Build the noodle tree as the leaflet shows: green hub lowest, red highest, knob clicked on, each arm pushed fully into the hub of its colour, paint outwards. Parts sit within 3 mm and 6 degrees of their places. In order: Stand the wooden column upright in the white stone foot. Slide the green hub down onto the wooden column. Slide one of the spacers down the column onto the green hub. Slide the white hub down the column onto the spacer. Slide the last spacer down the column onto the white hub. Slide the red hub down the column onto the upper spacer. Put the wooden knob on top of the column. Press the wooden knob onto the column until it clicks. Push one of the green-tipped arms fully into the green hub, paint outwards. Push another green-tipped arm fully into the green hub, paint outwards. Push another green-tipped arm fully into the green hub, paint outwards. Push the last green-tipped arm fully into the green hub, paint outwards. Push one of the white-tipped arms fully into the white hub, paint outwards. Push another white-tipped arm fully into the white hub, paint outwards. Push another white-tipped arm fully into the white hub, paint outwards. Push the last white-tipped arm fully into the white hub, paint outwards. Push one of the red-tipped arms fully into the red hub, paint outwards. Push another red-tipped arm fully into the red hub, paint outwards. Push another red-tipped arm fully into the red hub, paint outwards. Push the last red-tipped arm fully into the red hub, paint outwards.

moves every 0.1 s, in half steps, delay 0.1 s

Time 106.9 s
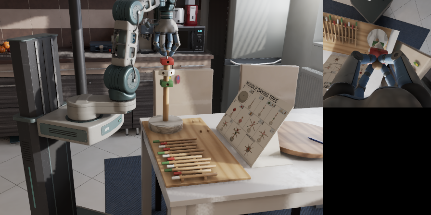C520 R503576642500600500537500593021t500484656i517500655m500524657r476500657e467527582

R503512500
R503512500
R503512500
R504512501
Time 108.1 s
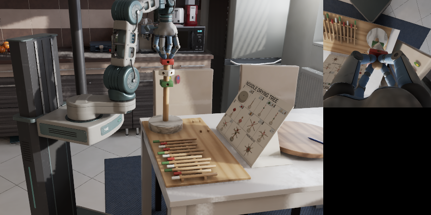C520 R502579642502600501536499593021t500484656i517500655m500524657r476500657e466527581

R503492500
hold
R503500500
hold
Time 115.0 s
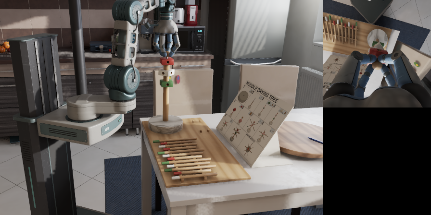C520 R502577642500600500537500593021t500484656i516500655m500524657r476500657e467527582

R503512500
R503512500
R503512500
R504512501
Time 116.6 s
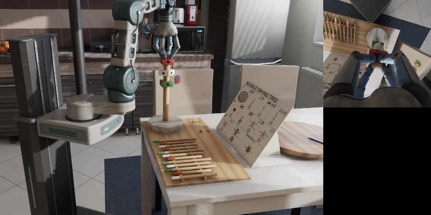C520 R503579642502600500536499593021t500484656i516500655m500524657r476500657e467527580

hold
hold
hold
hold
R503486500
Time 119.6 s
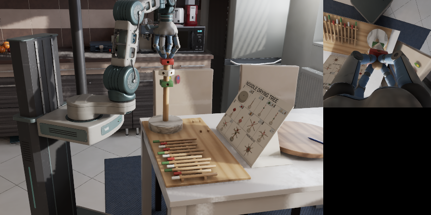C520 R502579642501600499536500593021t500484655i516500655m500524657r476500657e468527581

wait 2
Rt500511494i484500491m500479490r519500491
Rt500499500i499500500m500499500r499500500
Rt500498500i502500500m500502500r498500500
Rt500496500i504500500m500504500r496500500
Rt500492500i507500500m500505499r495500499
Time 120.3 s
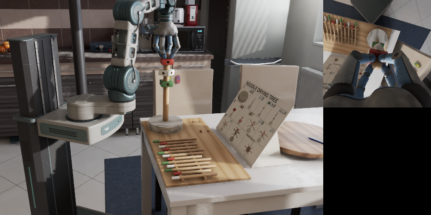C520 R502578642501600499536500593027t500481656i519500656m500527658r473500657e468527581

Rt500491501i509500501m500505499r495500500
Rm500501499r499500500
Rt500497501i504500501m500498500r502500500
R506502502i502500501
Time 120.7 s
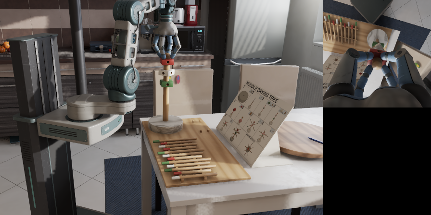C520 R502578642501600499536500593039t500472657i527500656m500530657r470500657e468527581

R510498503
R512498504r501500501
hold
hold
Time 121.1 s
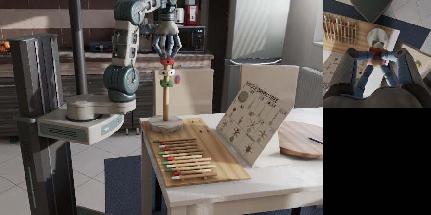C520 R504578643500600499536500593037t500472657i528500657m500528657r472500658e468527582

hold
R503502500t500504500i496500500m500496500r506500499
hold
Rt500504500i496500500m500496500r505500500
Rt500504500i496500500m500496500r504500500
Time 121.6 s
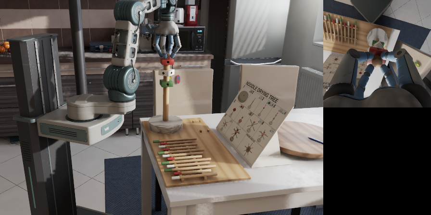C520 R504578643501600499536500593031t500475657i525500657m500525657r476500657e468527582

Rt500504500i496500500m500496500r504500500
Rt500499500i501500500m500498500r499500500
Rt500508496i487500494m500487494r514500494
Rt500517491i474500485m500474485r527500485
Rt500524486i465500477m500466477r536500476
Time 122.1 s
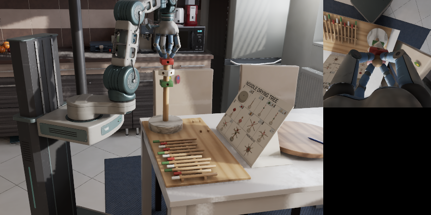C520 R504578643501600499536500593025t500478657i523500657m500522657r479500657e468527582

Rt500522487i466500478m500467478r534500477
Rt500521488r533500478
hold
hold
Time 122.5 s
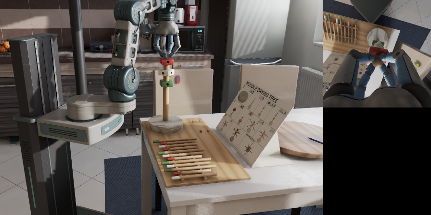C520 R504578643501600499536500593023t500480656i522500656m500522656r480500656e468527582

hold
R503504500
R503508500
R503510500
R504512501
R504514501
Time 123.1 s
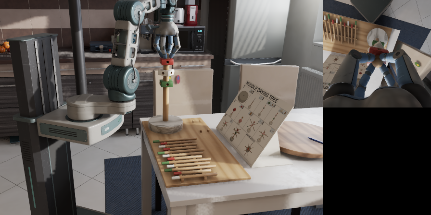C520 R504579643501600500536500593023t500480656i522500656m500521656r480500656e468527582

R504514501
R504516501
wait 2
R503504500
R503496500
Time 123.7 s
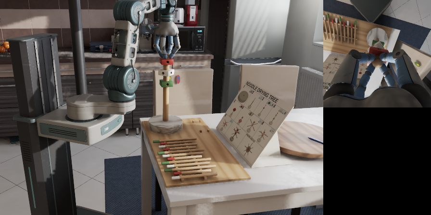C520 R503578643501600500536500593023t500479656i522500656m500521656r480500656e468527582

R504494501
hold
hold
hold
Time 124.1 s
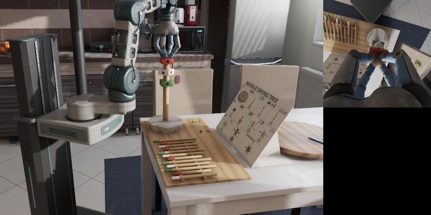C520 R504578643501600500536500593023t500479656i522500656m500521656r480500656e468527582

hold
R502506497
hold
hold
hold
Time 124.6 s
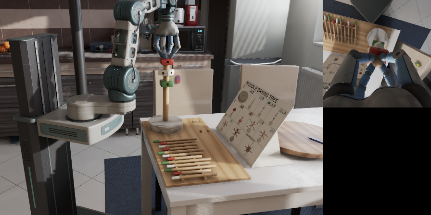C520 R504578642501600500536500593023t500479656i522500656m500521656r480500656e468527582

hold
Rt500514493i475500486m501476486r524500486
Rt500504498i492500497m500493497r507500497
Rt500499500i501500500m500501500r499500500
Rt500497500i503500500m500503500r497500500
Rt500496500i504500500m500504500r496500500
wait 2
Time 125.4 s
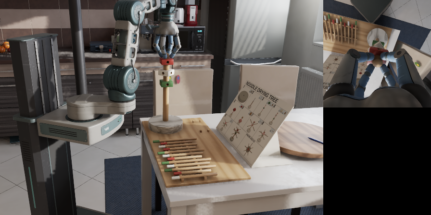C520 R503578642501600499536500593033t500474656i527500657m500526657r475500657e468527582

Rr497500500
R503498500t500498501i501500500m500502500r496500500
R503484502t500497501i501500500
R504468501i502500500
R506456495m500502500
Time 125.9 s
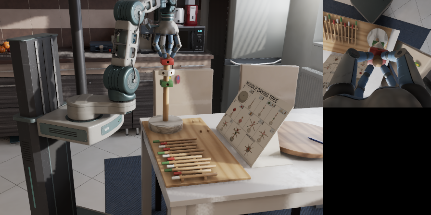C520 R503575643500600500537500593037t500472657i528500657m500528657r472500657e468527583

R509456484500502500500
R517474463500506500500
R523500442500508500500t500499500
R528534421502510501500
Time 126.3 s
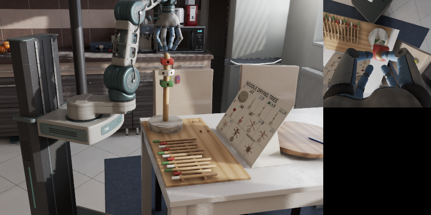C520 R506568637501600500539500592039t500471657i529500657m500530657r471500657e468527579

R529564412500510503500
R525592419499510502500
R518608431500510500500
R513618442502508501500
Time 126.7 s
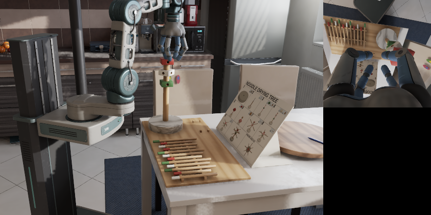C520 R510583621501600499545501589040t500470657i530500657m500530657r471500657e464526566

R515620442502508501500
R511622451500506500500
R509624457500506500500
R507624456500506500500
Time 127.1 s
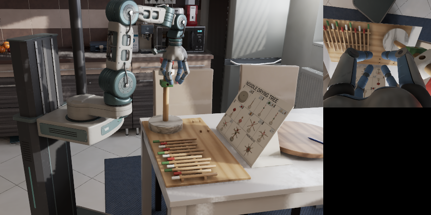C520 R512608609500600500550500587040t500470657i530500657m500530657r471500657e464526562

R509624454501506498500
R509624454501506498500
R508622459500506500500
R509614467500504500500
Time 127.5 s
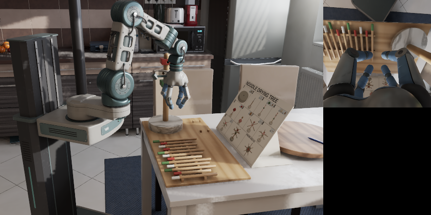C520 R513634599500600500554500584040t500470657i530500657m500530657r471500657e472529564

R508600476501504498500
R504572488
R502544497
R502522501
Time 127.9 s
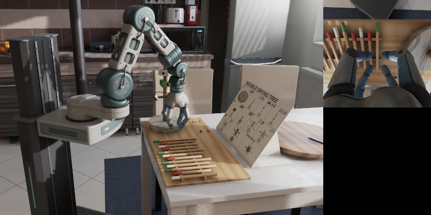C520 R514652595500600500556500583040t500470657i530500657m500530657r471500657e480533568

hold
hold
hold
Rt500504500i496500500m500497500r504500500
hold
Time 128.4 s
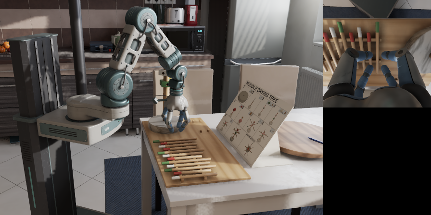C520 R514654595500600500556500583039t500471657i529500657m500529657r472500657e480533569

Rt500504500m500497500
Rt500503500i496500500m500497500r503500500
Rm500497500
Rt500502499i497500499m500497499r503500499
Rt500508497i488500495m500488495r513500495
Rt500503499i496500498m500496499r504500498
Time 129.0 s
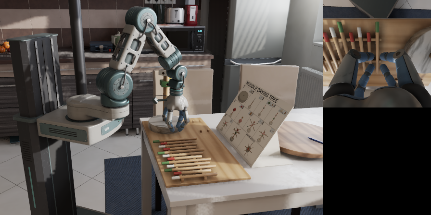C520 R514653595500600500556500583028t500477657i523500657m500524656r477500657e480533569

R504510501t500506498i489500496m500490496r510500496
R504522501t500496502i505500503m500505503r495500503
R503540502i507500503r493500503
R503556502
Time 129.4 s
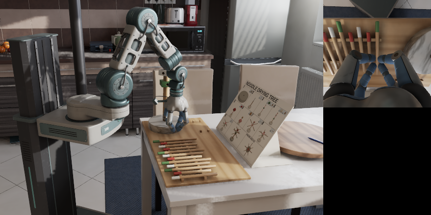C520 R514656595500600500556500583019t500480656i517500655m500518655r483500655e483535571

R502554501t500498501
R503542500r498500501
R503530500
R503526500
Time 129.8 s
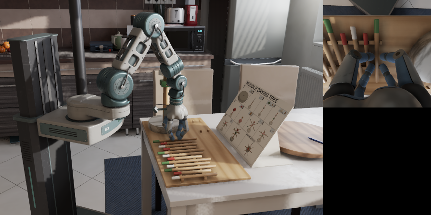C520 R514666595500600500556500583027t500477657i523500657m500523657r477500657e489540575

R503518500
hold
R502506497
hold
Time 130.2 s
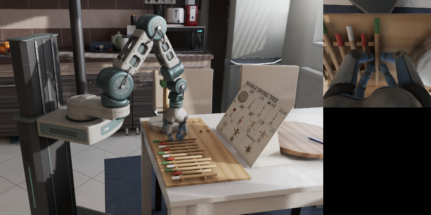C520 R514668596500600500556500583026t500478657i523500657m500523657r478500657e490541576

Rt500500501r500500501
R502504497t500504501i496500501m500496501r504500501
hold
Rt500505500i496500500m500495500r505500500
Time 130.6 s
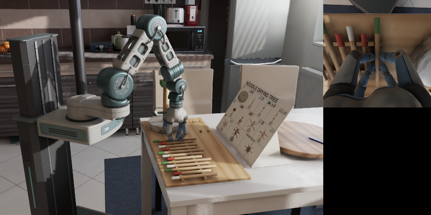C520 R514669596500600500556500583022t500480658i521500658m500521658r480500658e490541576

Rt500502499i498500499m500498499r502500499
Rt500505497i492500496m500492496r507500496
Rt500508496i487500494m500487494r512500494
Rt500507497i488500495r511500495
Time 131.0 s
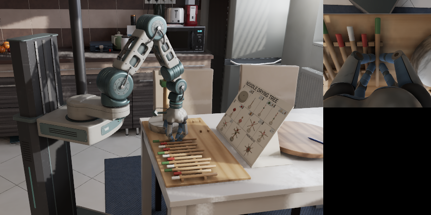C520 R514669595500600500556500583018t500482657i520500657m500520657r482500657e490541576

Ri489500495m500489495
Rt500506497i490500495m500490495
hold
R503496500
R503484500
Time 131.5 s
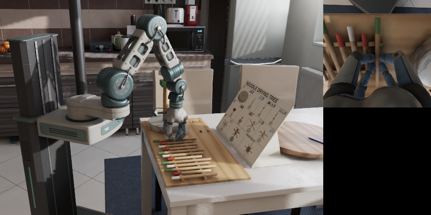C520 R514668595500600500556500583017t500483657i519500657m500519657r482500657e490540575

R506468502500502500500
R511454508500506500500
R529444524499516502500
R552440541499530502500t500507497i489500495m500488495r511500495
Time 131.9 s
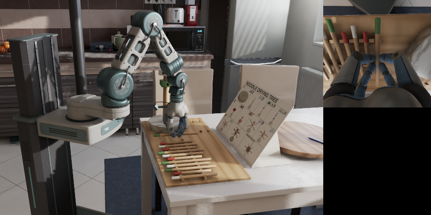C520 R516658597500600500560500580017t500483657i519500657m500519657r482500657e485536573

R572442558500542500500t500508496i487500493m500487493r513500493
R585444570500552500500t500509496i486500493m500485493r514500493
R591446576500556500500
R590446581500558500500m500486493
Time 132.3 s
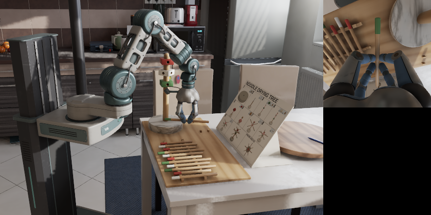C520 R533645611500600500584500554017t500483657i519500657m500519657r483500657e489537579

R573448583500554500500
R552450588500550500500
R525454595500546500500
R499456603501544498500e481498553
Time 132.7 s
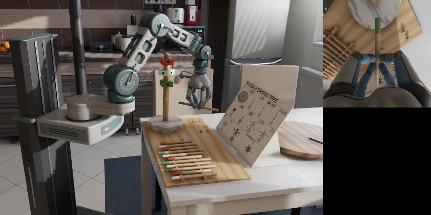C520 R543634629500600500598501519017t500483657i519500657m500519657r483500657e494540591

R473460609501540498500
R454462607500536500500
R444462607500532500500
R438464606500530500500
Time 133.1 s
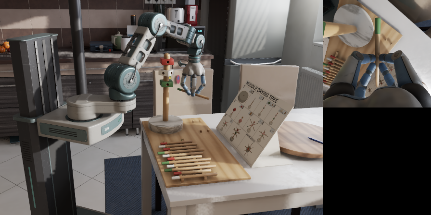C520 R534625652500600499600500492017t500483657i519500657m500519657r483500657e489540602

R431466601502530501500
R425468596502530501500
R415470589500532500500
R405472579500536500500
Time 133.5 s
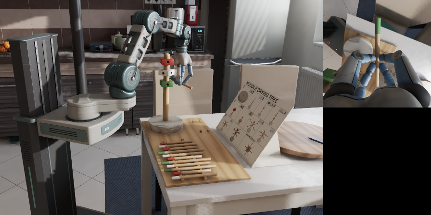C520 R518617672500600500595500469017t500483657i519500657m500519657r483500657e481538613

R406478565500536500500
R414482543502532501500
R433490518502526501500
R458494494500518500500
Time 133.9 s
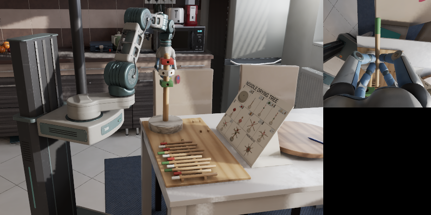C520 R499613682500600500585500448017t500483657i519500657m500519657r483500657e473535616

R481498479499510502500
R496500475t500507497i488500495m500488494r512500494
R504502481t500505498i491500496m500490495r510500496
R504502491500500500500
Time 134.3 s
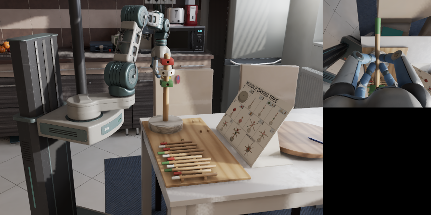C520 R497612678500600500583500444017t500483657i519500657m500519657r482500657e471533612

hold
Rt500506497r510500495
hold
hold
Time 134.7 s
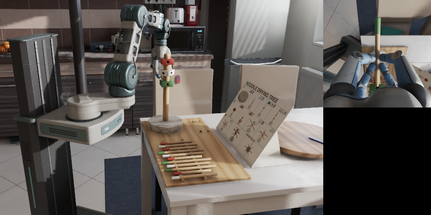C520 R497612677500600500583500444017t500483657i519500657m500519657r482500657e471533612

hold
R504502495
R504502491502498501500
R504502488
R504502488
